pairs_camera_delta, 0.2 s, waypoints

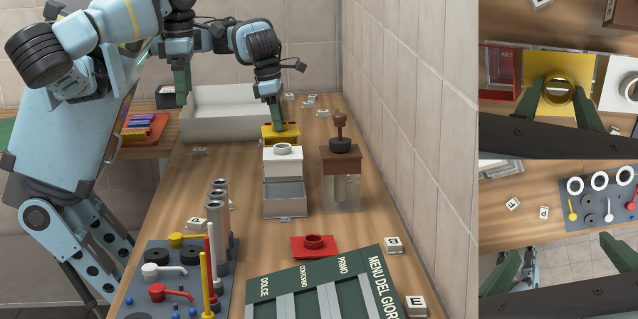R -117 -143 1440, 6 94 33, -2 33 -94, 110. L 103 -94 1741, 22 93 30, -16 33 -93, 42. Base. Camera 684, -6 -94 -33

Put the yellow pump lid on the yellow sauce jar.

R: position x=+0 y=+0 z=+0 | L: position x=+2 y=+11 z=+0 rotation rx=-0.1 ry=+0.3 rz=-0.2 grip=-10 | base forward=+0 left=+0 turn_left=+0.0
